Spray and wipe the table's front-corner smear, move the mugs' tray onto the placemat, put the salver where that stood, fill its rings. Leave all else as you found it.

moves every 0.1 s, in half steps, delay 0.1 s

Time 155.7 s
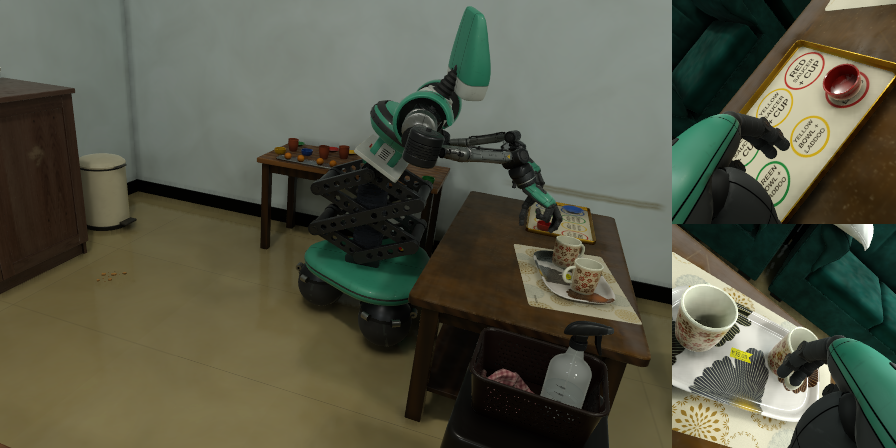C522 R668642616500600500593501462071t515503624i524589625m507589625r490541566l478539559e567582592 L709655756500600500426500567079t515500624i524407626m506406626r490460566l478461559e627628821

hold
L500500500
Re500508502
hold
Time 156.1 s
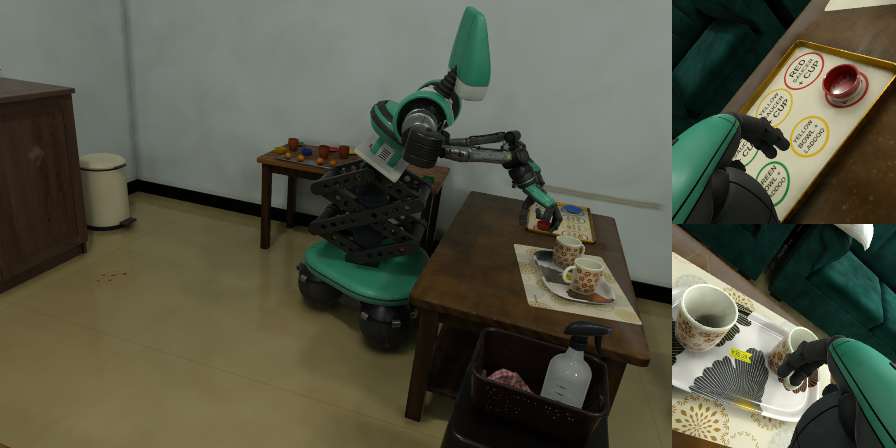C522 R667642616500600500593501462071t515503624i524589625m507589625r490541566l478539559e567582592 L709655756500600500426500567079t515500624i524407626m506406626r490460566l478461559e627628821

Re500508502
Re495516503
hold
R499502498500502500500e496516501
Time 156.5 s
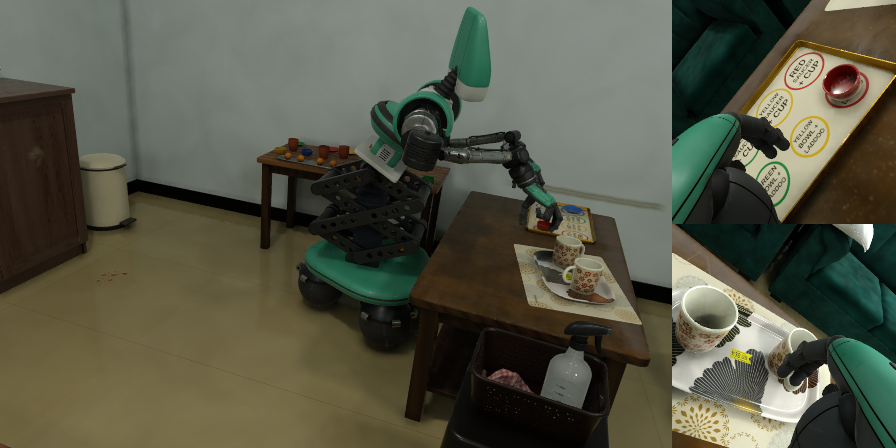C522 R668641616500600500593500462071t515503624i524589625m507589625r490541566l478539559e566584592 L709654756500600500426500567079t515500624i524407626m506406626r490460566l478461559e627628821

Re498520501
Re497524503
Re495530505
Re496540507
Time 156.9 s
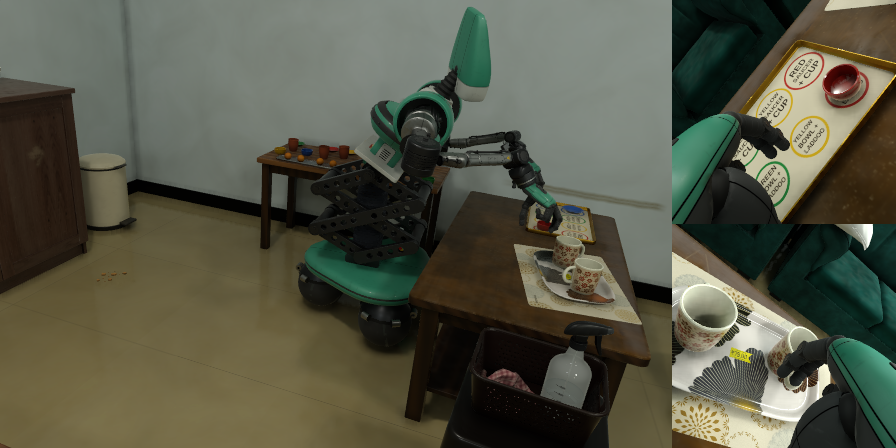C522 R668642616500600500592500462071t515503624i524589625m507589625r490541566l478539559e566588592 L709655756500600500426500567079t515500624i524407626m506406626r490460566l478461559e627628821

Re495554511
Re496568518
Re498578524
Re502586533
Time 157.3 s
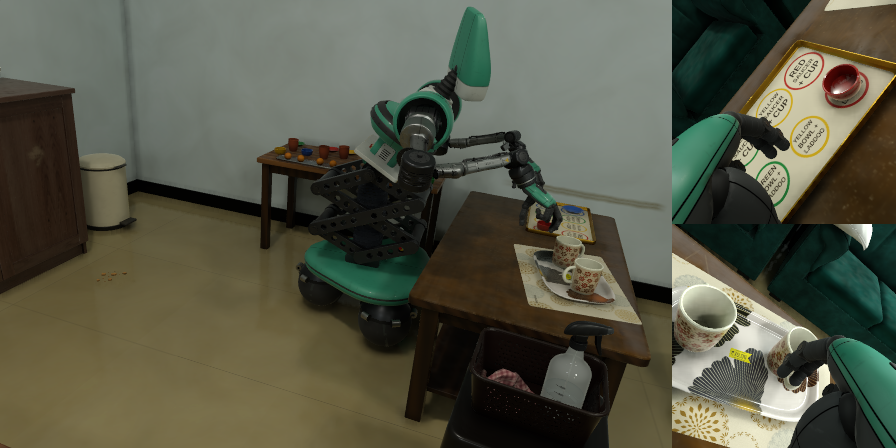C522 R668642616500600500592500462071t515503624i524589625m507589625r490541566l478539559e565600595 L709655756500600500426500567079t515500624i524407626m506406626r490460566l478461559e627628821

Re507588541
Re510586545
Re515582551
Re518574554
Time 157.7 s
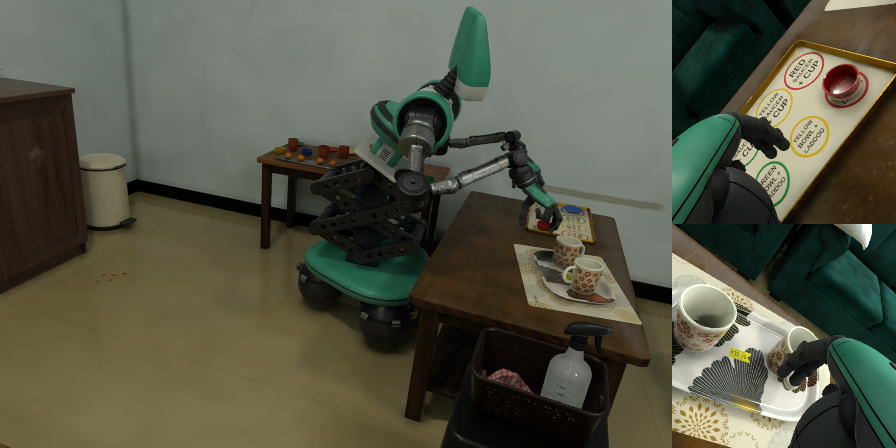C522 R667642616500600501592500462071t515503624i524589625m507589625r490541566l478539559e566618603 L709655756500600500426500567079t515500624i524407626m506406626r490460566l478461559e627628821

hold
Re504514511
hold
hold
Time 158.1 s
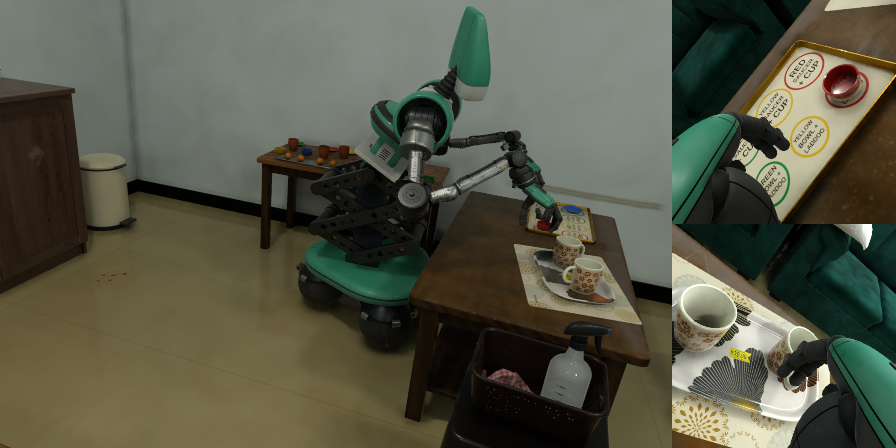C522 R668642616500600500592500462071t515503624i524589625m507589625r490541566l478539559e569628611 L709655756500600500426500567079t515500624i524407626m506406626r490460566l478461559e627628821

B498500501
B492499507
B480498517
R496496501 B467496528
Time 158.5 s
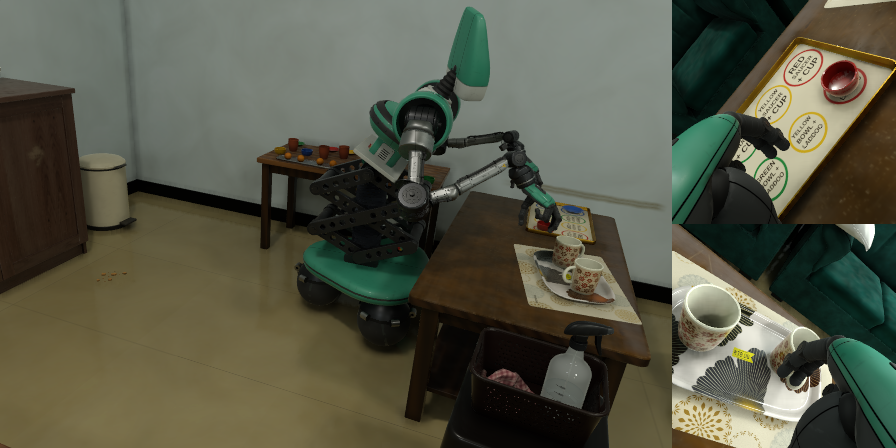C522 R667642618499600500593501463071t515503624i524589625m507589625r490541566l478539559e568628611 L707655759500600500425500566079t515500624i524407626m506406626r490460566l478461559e625628822

B456494537
B448493544
B443492549
B439491552
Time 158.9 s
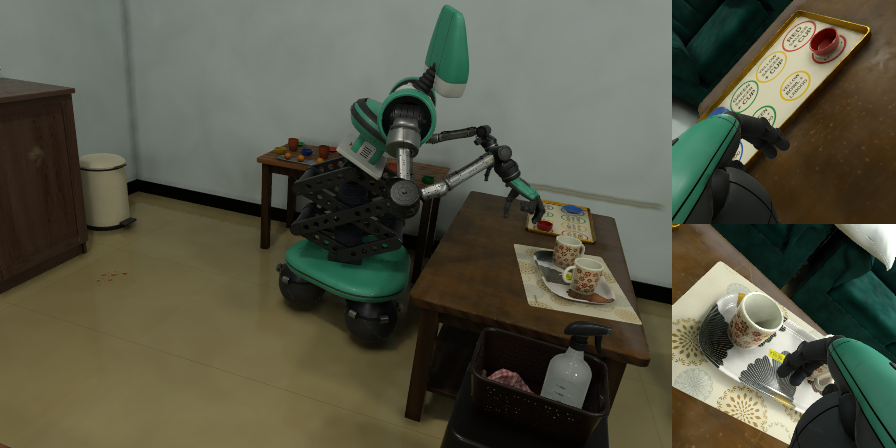C522 R660642632500600500596501473071t515503624i524589625m507589625r490541566l478539559e563628616 L686655776500600500419500559079t515500624i524407626m506406626r490460566l478461559e597628831

B438490553
B440491552
B444492549
B450493543
